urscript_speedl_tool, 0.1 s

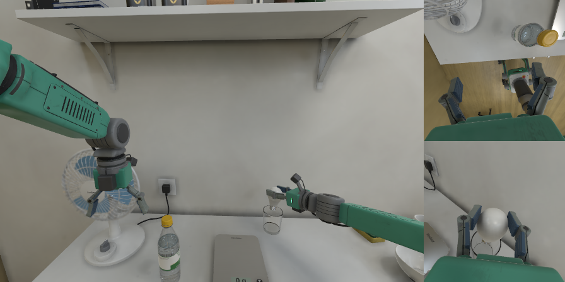R 257 374 695, -50 19 84, 86 0 51, 51. L -246 299 432, 0 100 0, 100 0 8, 116. Base. Camera 559, 0 23 97, 100 0 0

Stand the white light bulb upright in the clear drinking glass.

speedl(in_tool([-0.149, -0.001, 0.027, 0.00, 0.00, 0.00]), a=5) # right
rq_move(158) # right
speedl(in_tool([0.000, 0.000, 0.000, 0.00, 0.00, 0.00]), a=5) # left
rq_move(0) # left
set_base([0.000, 0.000, 0.00])
